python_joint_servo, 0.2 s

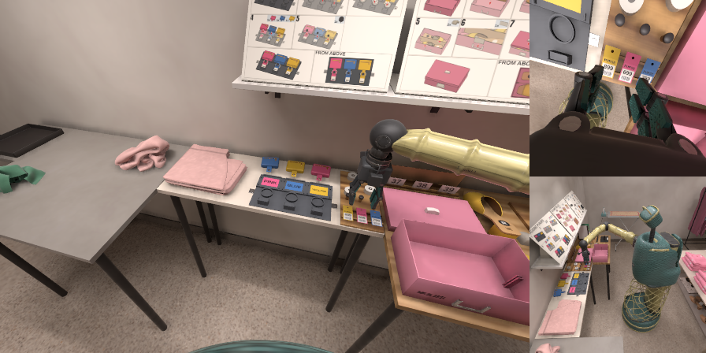R joints 97 60 83 115 94 89 -114, 662 -288 112, -2 0 -100, -20 -98 0, 55. Torso joints 598. Base. Camera 135 4 636, 76 5 -64, 6 -100 0
arm.servo_j([1.694, 1.056, 1.456, 2.008, 1.638, 1.546, -1.993])
arm.gripper.move(0.055)
torso.move(0.598)
base.move(0.000, 0.000, 0.000)

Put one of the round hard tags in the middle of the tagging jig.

arm.servo_j([1.676, 1.047, 1.433, 1.902, 1.612, 1.515, -2.090])
